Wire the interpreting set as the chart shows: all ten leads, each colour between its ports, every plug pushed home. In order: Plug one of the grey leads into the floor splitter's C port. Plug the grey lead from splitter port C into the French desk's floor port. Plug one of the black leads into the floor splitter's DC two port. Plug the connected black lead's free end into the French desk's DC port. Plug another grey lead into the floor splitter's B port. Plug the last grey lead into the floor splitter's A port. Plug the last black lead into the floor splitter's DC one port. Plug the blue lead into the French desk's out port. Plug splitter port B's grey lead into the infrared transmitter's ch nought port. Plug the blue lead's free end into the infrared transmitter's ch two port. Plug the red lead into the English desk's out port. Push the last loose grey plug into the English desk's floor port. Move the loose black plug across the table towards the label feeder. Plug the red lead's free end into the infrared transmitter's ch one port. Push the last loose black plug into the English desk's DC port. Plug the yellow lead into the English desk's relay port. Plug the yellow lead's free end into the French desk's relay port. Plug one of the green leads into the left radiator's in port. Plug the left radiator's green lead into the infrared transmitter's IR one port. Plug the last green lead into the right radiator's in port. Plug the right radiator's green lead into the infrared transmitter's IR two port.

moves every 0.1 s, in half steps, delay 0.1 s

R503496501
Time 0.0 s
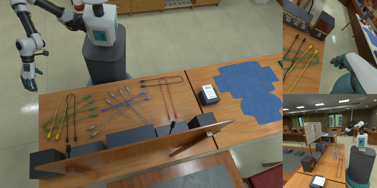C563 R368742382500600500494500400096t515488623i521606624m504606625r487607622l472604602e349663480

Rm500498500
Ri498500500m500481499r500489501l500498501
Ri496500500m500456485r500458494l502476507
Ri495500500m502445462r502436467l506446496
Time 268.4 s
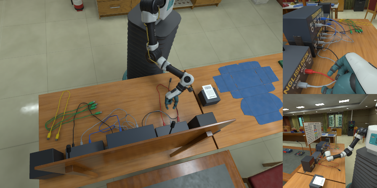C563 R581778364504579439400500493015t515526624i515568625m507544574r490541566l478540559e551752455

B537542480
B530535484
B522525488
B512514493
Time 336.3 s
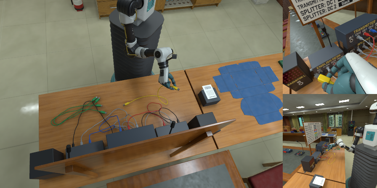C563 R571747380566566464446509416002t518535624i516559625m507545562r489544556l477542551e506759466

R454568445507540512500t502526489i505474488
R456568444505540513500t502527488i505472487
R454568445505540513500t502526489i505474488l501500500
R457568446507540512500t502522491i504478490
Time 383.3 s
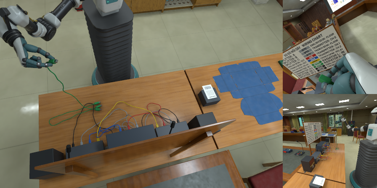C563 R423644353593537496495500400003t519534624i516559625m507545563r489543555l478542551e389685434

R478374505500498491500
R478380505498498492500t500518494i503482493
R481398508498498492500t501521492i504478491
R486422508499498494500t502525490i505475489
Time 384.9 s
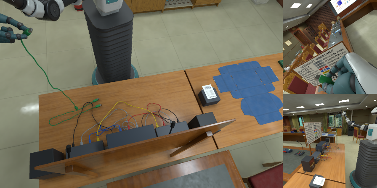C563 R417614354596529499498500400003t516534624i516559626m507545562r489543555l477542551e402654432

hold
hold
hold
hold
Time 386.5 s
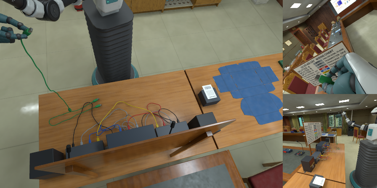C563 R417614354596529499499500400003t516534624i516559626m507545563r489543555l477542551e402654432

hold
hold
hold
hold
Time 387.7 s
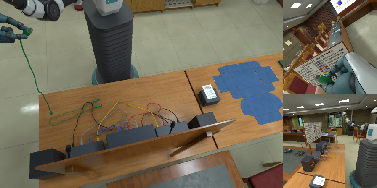C563 R417614354596529499499500400003t516534624i516559626m507545563r489543555l477542551e402654432

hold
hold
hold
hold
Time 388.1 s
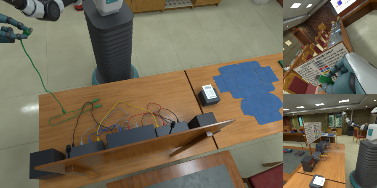C563 R417614354596529499499500400003t516534624i516559626m507545563r489543555l477542551e402654432

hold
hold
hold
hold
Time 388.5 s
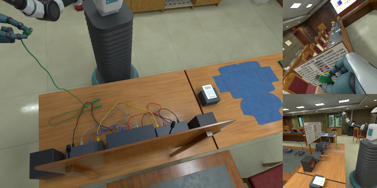C563 R417614354596529499499500400003t516534624i516559626m507545563r489543555l477542551e402654432

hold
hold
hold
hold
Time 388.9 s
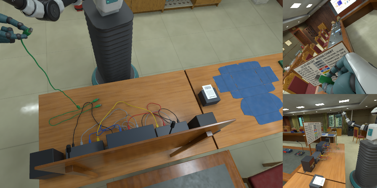C563 R417614354596529499499500400003t516534624i516559626m507545563r489543555l477542551e402654432

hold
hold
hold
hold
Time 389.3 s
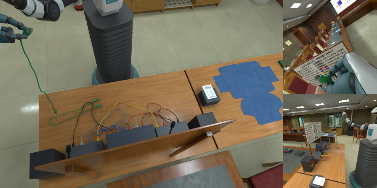C563 R417614354596529499499500400003t516534624i516559626m507545563r489543555l477542551e402654432

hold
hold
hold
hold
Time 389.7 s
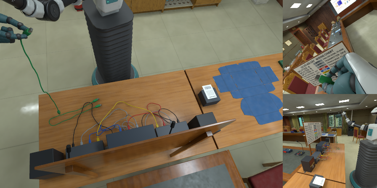C563 R417614354596529499499500400003t516534624i516559626m507545563r489543555l477542551e402654432

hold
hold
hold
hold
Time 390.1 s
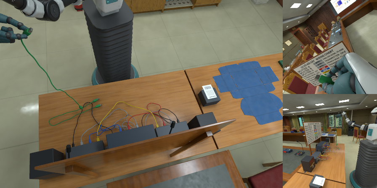C563 R417614354596529499499500400003t516534624i516559626m507545563r489543555l477542551e402654432

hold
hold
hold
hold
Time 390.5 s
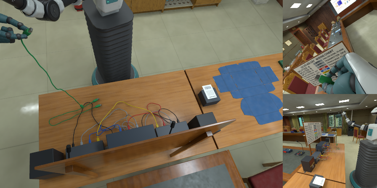C563 R417614354596529499499500400003t516534624i516559626m507545563r489543555l477542551e402654432

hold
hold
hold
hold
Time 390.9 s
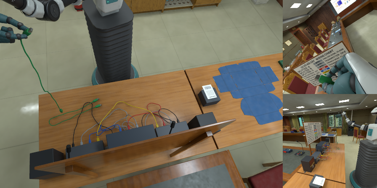C563 R417614354596529499499500400003t516534624i516559626m507545563r489543555l477542551e402654432

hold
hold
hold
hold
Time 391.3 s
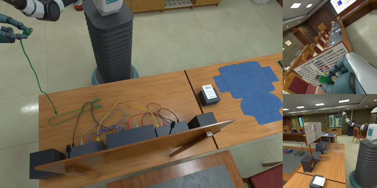C563 R417614354596529499499500400003t516534624i516559626m507545563r489543555l477542551e402654432

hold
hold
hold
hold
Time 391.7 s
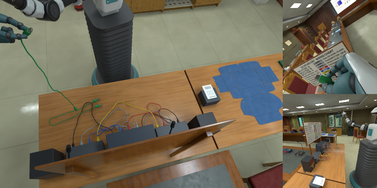C563 R417614354596529499499500400003t516534624i516559626m507545563r489543555l477542551e402654432

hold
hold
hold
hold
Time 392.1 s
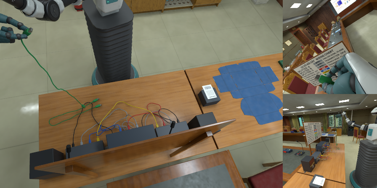C563 R417614354596529499499500400003t516534624i516559626m507545563r489543555l477542551e402654432

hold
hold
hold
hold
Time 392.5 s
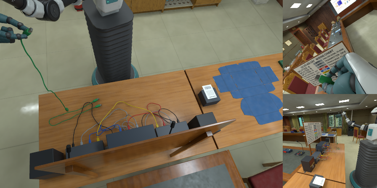C563 R417614354596529499499500400003t516534624i516559626m507545563r489543555l477542551e402654432

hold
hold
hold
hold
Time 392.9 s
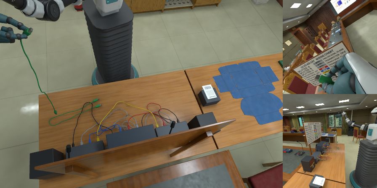C563 R417614354596529499499500400003t516534624i516559626m507545563r489543555l477542551e402654432

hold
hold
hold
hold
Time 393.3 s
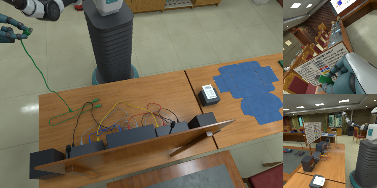C563 R417614354596529499499500400003t516534624i516559626m507545563r489543555l477542551e402654432

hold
B501503500
B502511500
B505524500
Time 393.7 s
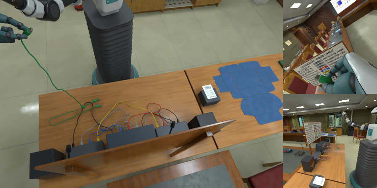C563 R417614354596529499499500400003t516534624i516559626m507545563r489543555l477542551e403654433

B508537500
B511548499
B512556499
B514562499
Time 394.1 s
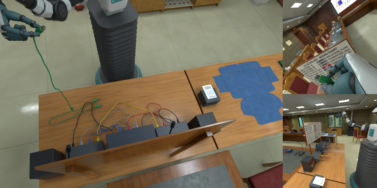C563 R433613359596529499498500400003t516534624i516559626m507545563r489543555l477542551e422655438

B515566500
B515566500
B514564500
B513558499
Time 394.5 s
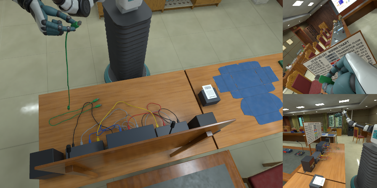C563 R462614368596530499498500400003t516534624i516559626m507545563r489543555l477542551e447654446

B511551499
B509542500
B506530500
B503516500
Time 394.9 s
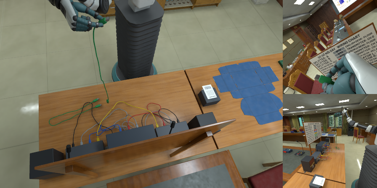C563 R479614373596530498498500400003t516534624i516559626m507545563r489543555l477542551e463654452

hold
hold
hold
hold
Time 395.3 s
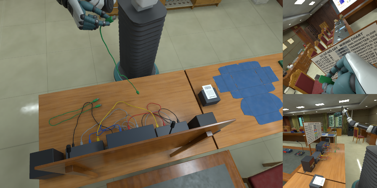C563 R479614373596529498498501400003t516534624i516559626m507545563r489543555l477542551e465654452

hold
hold
hold
hold
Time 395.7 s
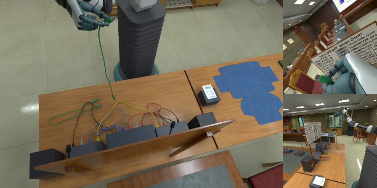C563 R481614374595530498498500400003t516534624i516559626m507545563r489543555l477542551e465654452

hold
hold
hold
hold
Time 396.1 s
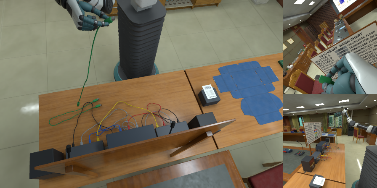C563 R479614373596529498498500400003t516534624i516559626m507545563r489543555l477542551e465654452

hold
hold
hold
R516500521500498500500
